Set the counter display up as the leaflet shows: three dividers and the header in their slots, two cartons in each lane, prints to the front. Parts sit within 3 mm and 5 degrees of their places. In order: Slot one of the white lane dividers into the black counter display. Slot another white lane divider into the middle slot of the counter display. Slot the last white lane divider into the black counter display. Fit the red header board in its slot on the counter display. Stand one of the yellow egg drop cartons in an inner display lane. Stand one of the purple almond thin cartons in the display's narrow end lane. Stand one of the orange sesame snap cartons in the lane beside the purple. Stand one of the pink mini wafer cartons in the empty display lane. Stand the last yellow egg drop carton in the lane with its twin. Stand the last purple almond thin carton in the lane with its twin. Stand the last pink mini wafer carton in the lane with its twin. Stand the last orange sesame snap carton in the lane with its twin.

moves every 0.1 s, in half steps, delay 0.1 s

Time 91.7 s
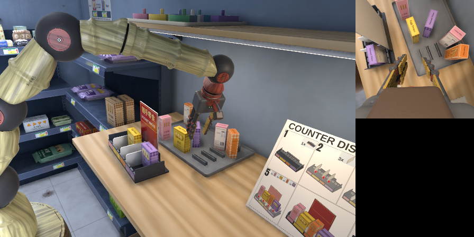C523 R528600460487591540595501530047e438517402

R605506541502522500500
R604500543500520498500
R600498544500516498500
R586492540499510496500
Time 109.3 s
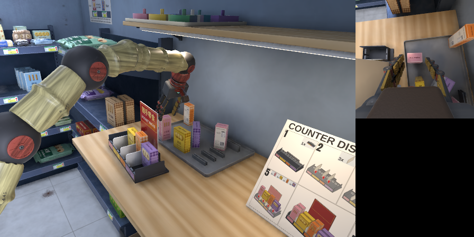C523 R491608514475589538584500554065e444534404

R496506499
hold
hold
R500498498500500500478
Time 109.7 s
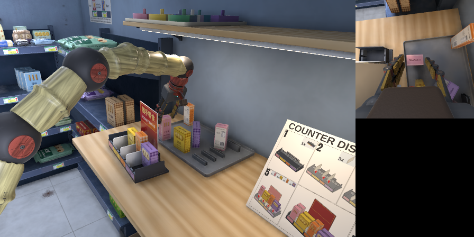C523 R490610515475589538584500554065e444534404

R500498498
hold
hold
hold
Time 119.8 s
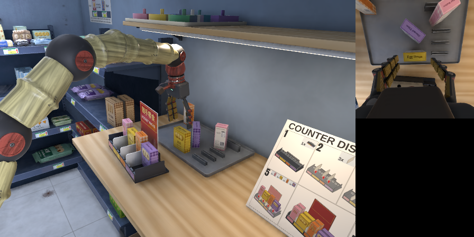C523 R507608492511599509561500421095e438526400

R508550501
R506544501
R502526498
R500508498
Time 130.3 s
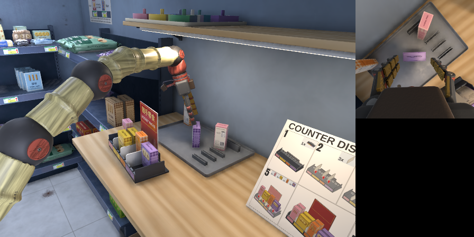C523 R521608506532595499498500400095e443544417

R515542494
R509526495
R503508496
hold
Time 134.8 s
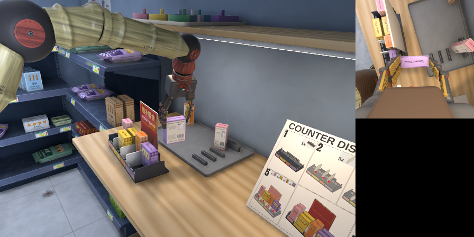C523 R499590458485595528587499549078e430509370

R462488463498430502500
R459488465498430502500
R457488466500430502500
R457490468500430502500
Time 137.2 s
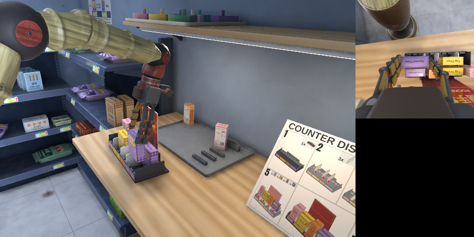C523 R468600447474595483447501585078e423510377

R508552501
R506560501
R504556499
R503542496
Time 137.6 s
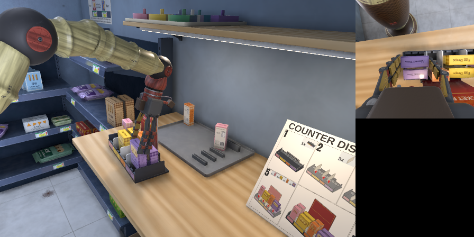C523 R469613448473595483448501585078e426513381

R501524496500500500510
hold
R500500498
R500496498
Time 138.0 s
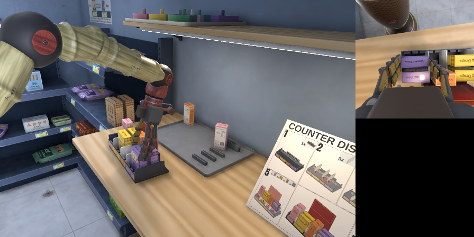C523 R469616448473595483448501585083e427514382

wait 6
R498496498
hold
hold
hold
R500484498
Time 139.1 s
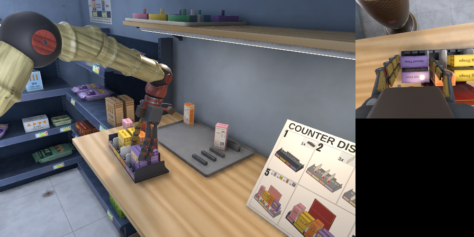C523 R469616448473595483448501585088e427514382

R502468498500500500477
R504444499
R509432495
R524432492502502500500
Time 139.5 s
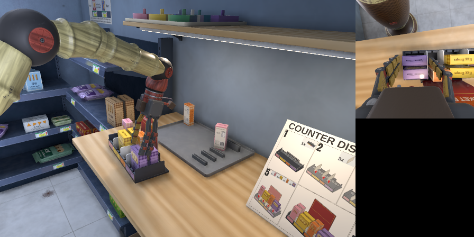C523 R470607448474595483448501585084e426512380

R539444484502506498500
R558458482501522492500
R566470481502540488500
R565482489503554484500
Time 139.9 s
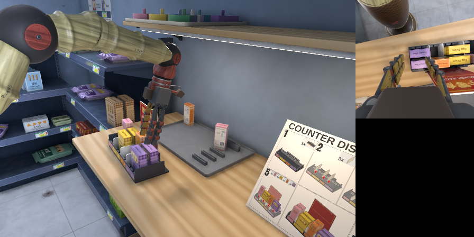C523 R481598445476596488462502592065e428511377

R557488498501562482500
R552494507501566482500
R550498515503568484500
R550500519504568487500
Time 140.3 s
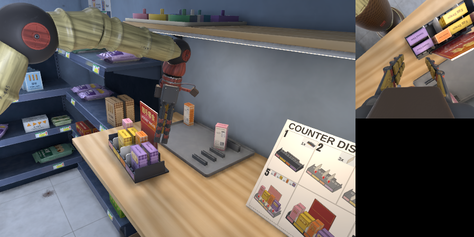C523 R491597446483598497501503600065e429511375

R549502521506568487500
R551500525508566489500
R550500529510566492500
R551502531511568494500
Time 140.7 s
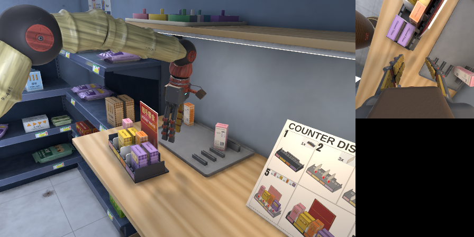C523 R501598451492599507547497588065e431511375

R551504533513568494500
R551502535515568496500
R550500537516568499500
R552500539518566501500
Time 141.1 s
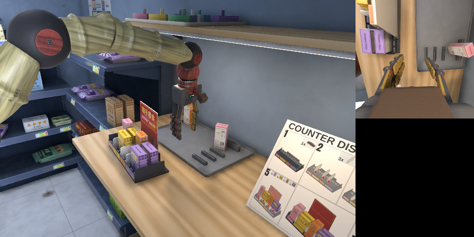C523 R512599459501598518583489555065e434513376

R554502540518566501500
R556502542520566503500
R555500544521566506500
R559498549523564508500
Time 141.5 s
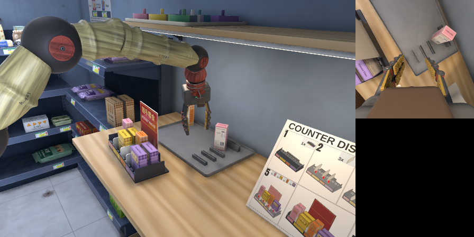C523 R523600468509596528599488510065e438516379

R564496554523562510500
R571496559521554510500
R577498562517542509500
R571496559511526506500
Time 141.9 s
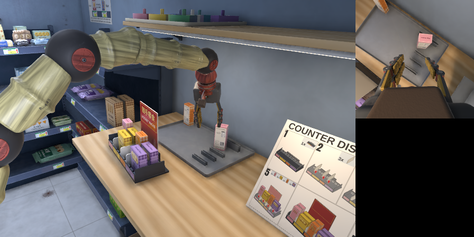C523 R537600480516592536595496468065e446522385

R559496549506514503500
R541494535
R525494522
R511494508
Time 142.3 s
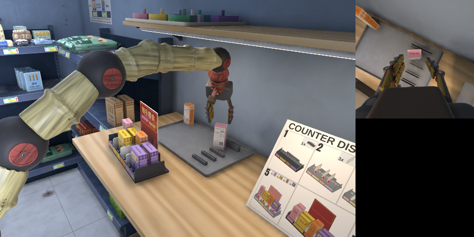C523 R548600489516592537591500459065e456534393

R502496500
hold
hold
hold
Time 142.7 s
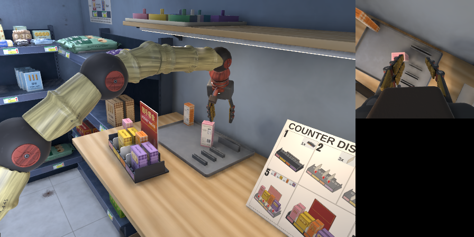C523 R549599490517591537591500459065e457535395

hold
R487500502
R470500507
R446500519500498500500
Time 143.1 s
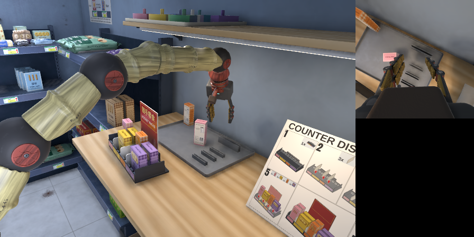C523 R548600491517591537591500459065e457535395

R428498528
R421498533502498500500
R428496530502496502500
R448494521
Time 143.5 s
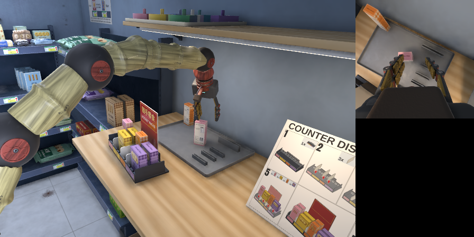C523 R532600498516591538592500461065e448529395

R467494513
hold
R494496497500500500500
hold
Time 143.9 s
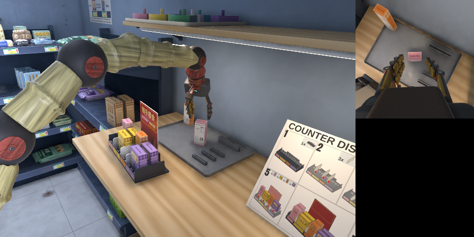C523 R528600500516591538592500462065e446528395

hold
R502506500
R503518505
R505530509502502498500
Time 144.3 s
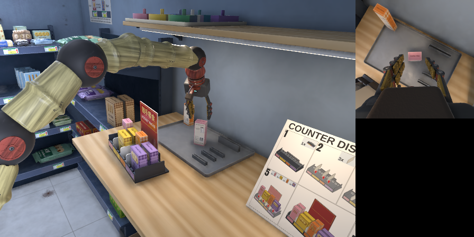C523 R528602500516591538592500462065e446529396

R504532511
R503524509
R503514505500500500500
R502504500
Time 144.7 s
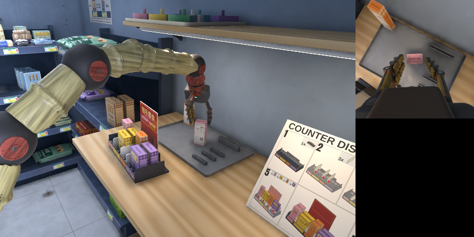C523 R529607503517591539592500461065e447531398

hold
hold
R498496498500500500477
hold
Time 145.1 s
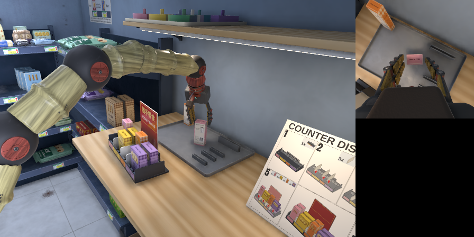C523 R529608503517591539592500461065e447531398

hold
hold
hold
hold
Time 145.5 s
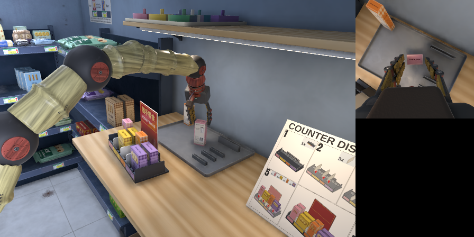C523 R529608503517591538592500461056e447532398

hold
hold
hold
R501496496500500500492
hold
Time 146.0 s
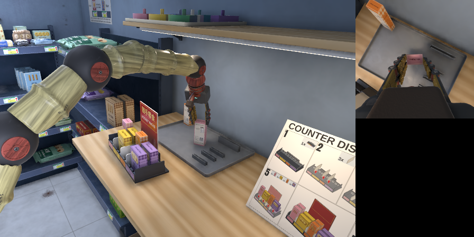C523 R529608503516591538592500461048e447532398

hold
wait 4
R498482498
R498468498
R496454497
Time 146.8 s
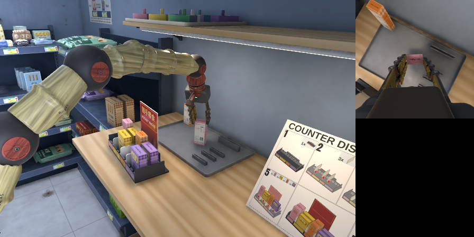C523 R529607503516591538592500461048e447532398

R489450496502502498500
R464452498509504495500
R435456501512502492500
R404456502512492490500
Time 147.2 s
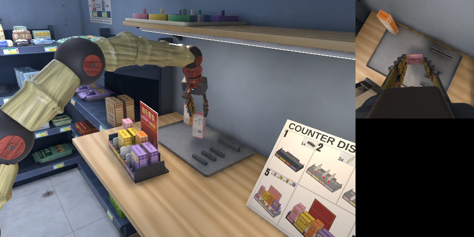C523 R524598503519589541591499459048e444527396

R387450507510480492500
R385448509505462493500
R387448509499446494500
R395448510495436495500
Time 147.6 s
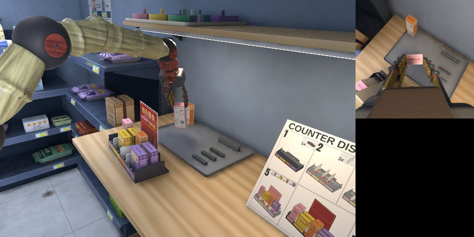C523 R499587506515585550598494482048e428515386

R399450509494432497500
R404454506494428497500
R406458502494428497500
R411462497492430497500
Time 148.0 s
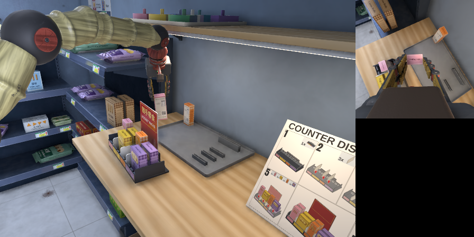C523 R479579507494587548595490530048e425514386

R416466492494434499500
R419474486494434499500
R420480480494432499500
R423486475494430499500
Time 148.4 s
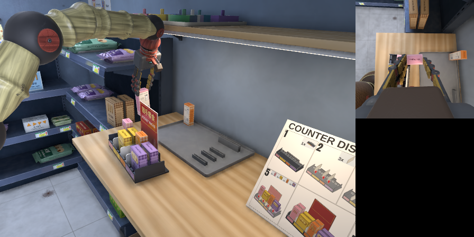C523 R462573505476590537571491570048e424514389

R426492471492428499500
R430498470494428499500
R434504468494428499500
R441512467494428501500
